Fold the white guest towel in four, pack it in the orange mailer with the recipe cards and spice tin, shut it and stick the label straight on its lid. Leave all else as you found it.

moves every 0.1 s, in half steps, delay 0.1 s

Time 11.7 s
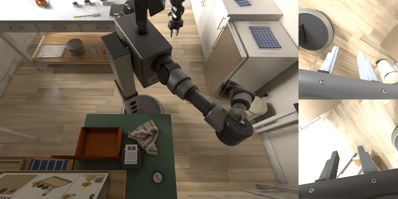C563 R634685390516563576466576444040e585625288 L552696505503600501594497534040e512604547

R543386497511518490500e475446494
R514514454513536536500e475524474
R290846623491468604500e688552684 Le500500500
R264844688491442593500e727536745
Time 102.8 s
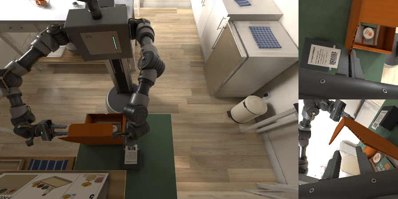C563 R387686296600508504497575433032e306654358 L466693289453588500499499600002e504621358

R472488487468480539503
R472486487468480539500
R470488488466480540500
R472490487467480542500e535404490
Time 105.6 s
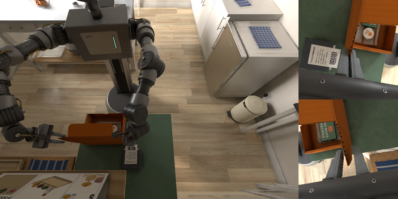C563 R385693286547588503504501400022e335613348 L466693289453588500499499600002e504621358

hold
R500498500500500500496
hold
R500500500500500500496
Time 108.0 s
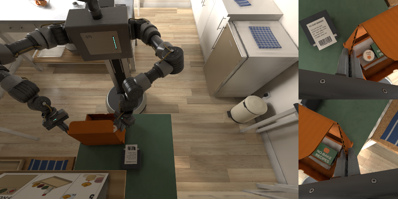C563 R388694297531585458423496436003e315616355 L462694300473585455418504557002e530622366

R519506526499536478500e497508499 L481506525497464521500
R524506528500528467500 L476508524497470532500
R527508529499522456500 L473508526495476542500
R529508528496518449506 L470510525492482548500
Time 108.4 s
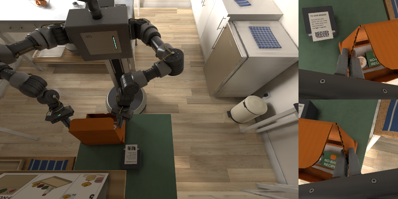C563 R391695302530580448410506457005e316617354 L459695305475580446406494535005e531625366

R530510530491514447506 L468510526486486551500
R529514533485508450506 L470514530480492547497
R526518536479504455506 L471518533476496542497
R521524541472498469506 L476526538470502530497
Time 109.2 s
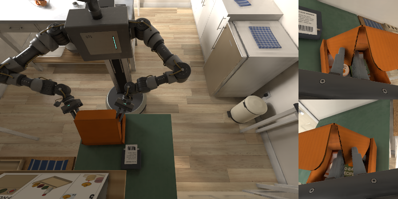C563 R396703315548543423412527460017e297654366 L453703318460543419409474532016e549660378

R506546531460494495500e515656559 L490546531461508505506
R506552531454496497500 L492554530457506503500
R504556527454496497500 L493556528455506499500
R505552524457496498500 L494554525457504498500
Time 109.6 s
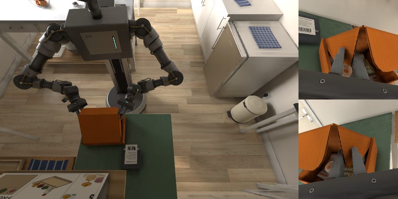C563 R396713321549520415413517454016e299685377 L453712324458520411409483539016e546691392

R505548520462496498500 L494550520460504499500
R504546518464496499500 L492546517464504499500
R504532514475496498500 L493534512475506498500
R506514508487496500500
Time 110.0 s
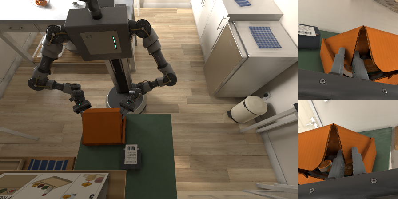C563 R395722325549495413413505451016e306702387 L453722327459495409409495541016e539708404

L494504505495504498500
L493502503497504499500
hold
hold
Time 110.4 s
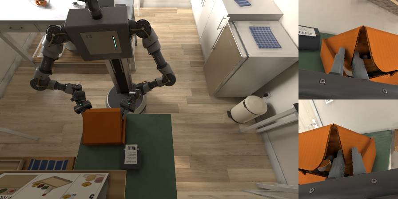C563 R395723325549494413413504451016e306703387 L453723327459494409409496541016e538709404

R507500501498494501510 L493502503499506498510
hold
R505500502498496501512 L493502503497506499512
R496500511 L501502513e508494498
R488502526500498500500 L512502525
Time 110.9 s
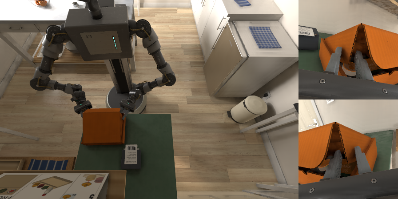C563 R396723325550494414414504450028e306702387 L452723328458494410410496543028e538709404

R474502539504498498500 L521500545501502497500
R461502545507498497500e465482523 L528496560504504494500
R456498514518498492500 L530482550510510484500
R461496468533496485500 L526466527518518472500
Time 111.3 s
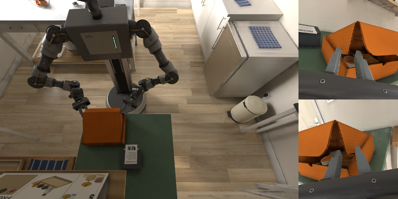C563 R390723333551497414414507449028e301701391 L457722338455497411411498545028e544707408

R463492427545494479500 L521452508522524463500
R464490409551494476500 L520446500527526459500
R465490411552494478500 L514446498527526459500e567336449
R468492418550494479500 L511450499525524459500
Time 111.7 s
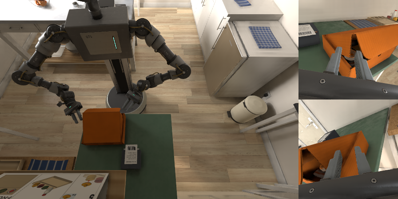C563 R383722318555515418419535452028e291685386 L461713339444524420420511559028e560687405

R473494424549494482500 L504456498525524459503
R481498432547496482500 L493466494527524459500
R489504439545496483500e506448466 L481472491528524456511
R496510444544496481500 L465478488529526453500
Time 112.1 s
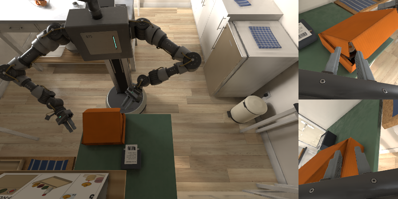C563 R378721303561532428427559465028e287669381 L460705339442551436436519574037e564653392

R505514449544496481500 L450484484530526451508
R512520459542496482500 L439490482530526451500
R519522465539494484497 L428492483530526451509
R522522467539496484500 L423494483530526451500
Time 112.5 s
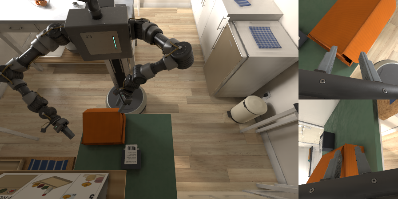C563 R380725292569544443439578486028e293664372 L448702336456582463461520590056e533616369

R524522467539496484500 L423494483530526451508
R521522466537496485500 L423492483529526453500
R521522466537496485500 L423490483529526453509
R522520467537496485500 L424490485530526455500
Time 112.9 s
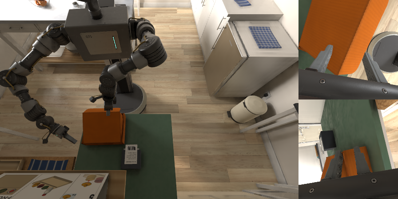C563 R384729286575549456447585503025e300665365 L434701333478596484481511597071e506606363

R520518471533496487500 L432490488525524459500
R510510484520498491500 L460492495515514475500
R505502496 L487496500
hold
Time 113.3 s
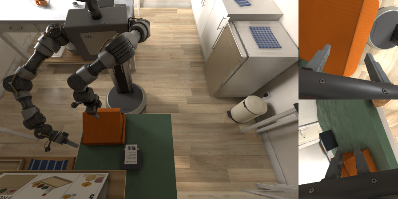C563 R386732281581549467455587519025e310667359 L422699331501600501496499600073e471604364

hold
hold
hold
R495502498 L496502497
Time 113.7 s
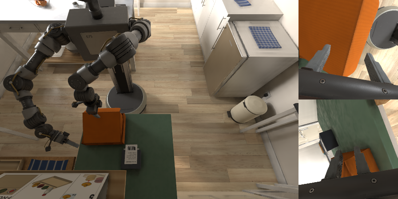C563 R388732282580550467454587519025e310667359 L423699331500600500495500600073e471604364

hold
L500500500
hold
R500500500 L500500500
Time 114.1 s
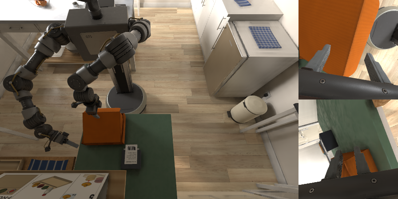C563 R387732281580550467454587519025e310667359 L423699331500600500495500600073e471604364

hold
R509506500 L500516500498500501500
R522510501 L501540502494500501497
R531514501 L502556504491500500500
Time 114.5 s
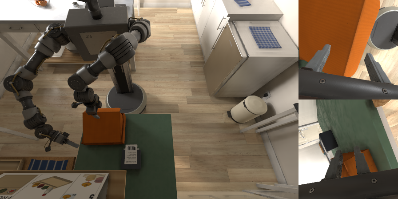C563 R389733281580550467454587519025e311668358 L423703331500600499495501600073e471607363

R529514500 L502556504488500499500
R523512502 L500546500482500500496
R514508502 L499536498478500499490
R507504501 L501524497473500499500
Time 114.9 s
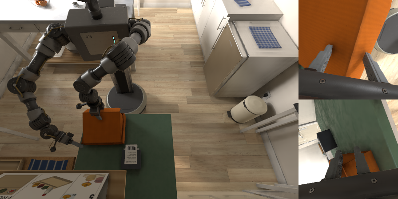C563 R394735281580550467454587519025e314670357 L423713330501599487495513599060e471611361

L500518496469500499494e498512496
L501514493469500499500e501520493
L501512493471500498496e502530490
L502514495472500498500e500532491
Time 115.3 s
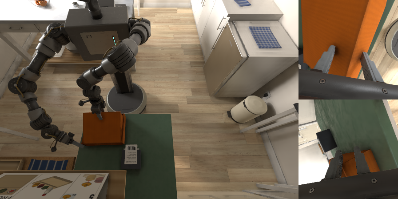C563 R394736281580550467454587519025e314670357 L423715330501594466496534594050e471615360

L501516497475500498500e496538491
L502520499478500499500e490534493
L500522500479500499500e481528498
L500526504484500499500
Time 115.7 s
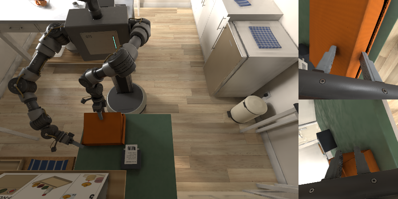C563 R394736281580550467454587519025e314670357 L423718330502588453496547588050e471620359

L501526506486500498503
L500520504491500500500
L501510502496500500500
L500502500498500501497
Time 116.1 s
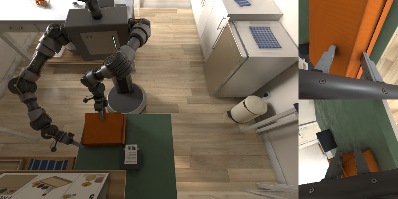C563 R394736281580550467454587519025e314671357 L423723330502584446496554584053e466625359

R503500501 L500502500500500500500
hold
hold
hold
L501506506509500500512
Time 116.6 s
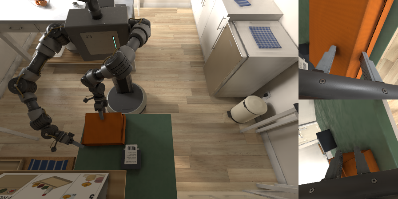C563 R394736281580550467454587519025e314671357 L423723330502584445496555584051e466625359

L501512511515500499519
L500518513522500501500
R500500500 L499524516525500502500
L501528515529500502500
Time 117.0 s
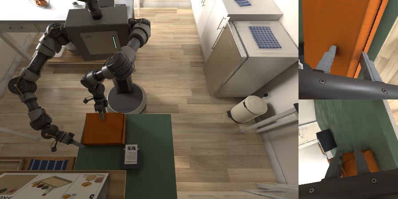C563 R394736281580550467454587519025e314671357 L423725332502589455496545589051e469626358

L501530511529500502500
L501532506525500502500
L500530504521500501500
L501518502512500501500
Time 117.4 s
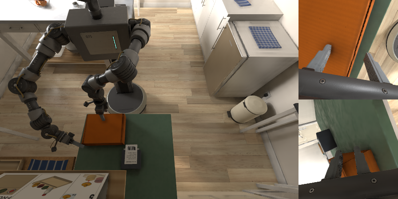C563 R394736282580550467454587519025e314671357 L423731335501596471496530595070e472630357

hold
hold
hold
R492470473 L502464499
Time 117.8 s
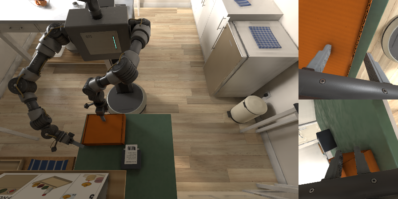C563 R394736282580550467454587519025e314671357 L423732335501597475496525597070e473632357

R485440450501502502497 L505426497500500500497
R486430456508510507500 L517418490494500501500
R490450487517518512500e490444489 L532440483487500501494
R492464515524528518497 L546466472480502500500
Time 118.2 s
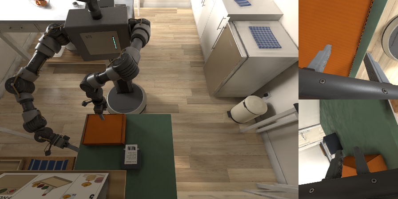C563 R392726274577553466453585524022e315662354 L425720333501596473496527596064e478621357

R493476532529532520494 L555482463477502502496
R495482542532534520500 L560494463477504502500
R496482544533536522500 L561494460474504501497
R495482546531536523500 L562494462474502501500
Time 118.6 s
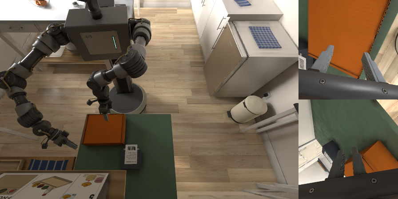C563 R390721281561570462451570551016e311652354 L436717326499591458498542591057e488619357

R495480546531536523494 L562492462474502501496e552496502
R493482547533536522500 L562492462475502503500e557496504
R495480546533534522500 L562492462473504504496
R496480548533534524500 L562492462472504502500
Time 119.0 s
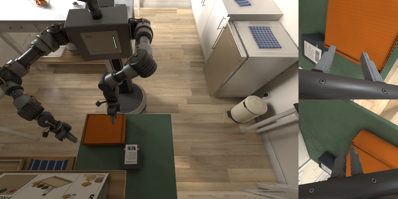C563 R389717290539586467458549576010e316643351 L449715318497581442498558581049e500619358

R497480550533536524497 L562492462474502501496
R495480551533536524500 L562492462475502503500
R495480551533536522495e564446477 L560490463475504503496e594540516
R498478552533536522500e568434481 L560492463474504501500e605556521
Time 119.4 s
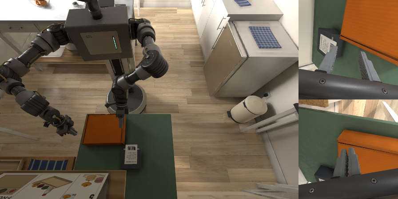C563 R387713299520595478471528592004e323637347 L459714311494571429499571571045e510621359

R499478549532534520500e568434486 L556496460473504504500e608566529
R500482542528528518500e557446491 L546508452471504505500e590568531
R499486531519520513500e544458495 L534524440470504503500e564582528
R499492516512510507500e528472498 L517540428468504502500e531592510
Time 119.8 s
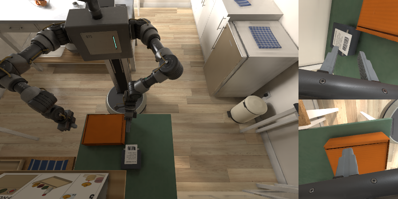C563 R387709309503600495491505599000e335625345 L471713303491556418499582557041e531633364

R498498505505504502500e513484500 L506548424468504502500e489584496
L500534447477504502500
hold
L494498496
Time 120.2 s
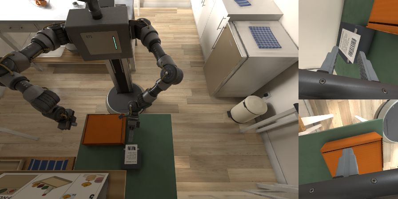C563 R387708310500600500496500600000e339621344 L474722289490539408499592539041e532649365

hold
hold
hold
hold
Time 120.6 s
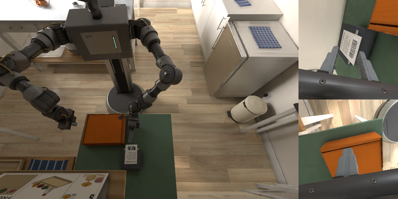C563 R387708311500600500496500600000e339621344 L473721289489538408499592539041e531649365

hold
hold
L499516489
L501532478500500500495
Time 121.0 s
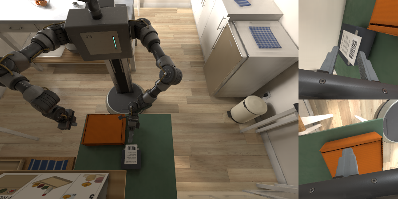C563 R387708311500600500496500600000e339621344 L473722289489538408499592539041e531649364

R502500499 L503532468
L502518466
L501506478
hold
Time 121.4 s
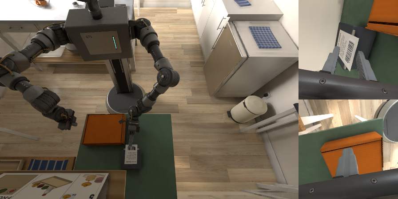C563 R387708311500600500496500600000e339621344 L473727282489538408499592539036e527654363

hold
L500498500500500500464
hold
L500500500
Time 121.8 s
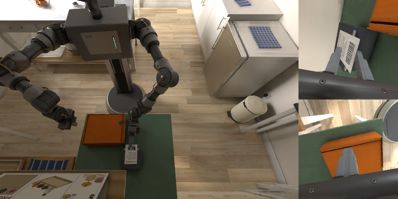C563 R387708311500600500496500600000e339621344 L473727282489538408499592539014e527653363

hold
hold
hold
L499484498
L499466494
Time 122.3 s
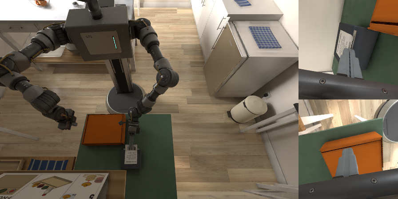C563 R387708311500600500496500600000e339621344 L473727282489538408499592539000e528653363

L501448493
L500446496
L500440509
L499440522
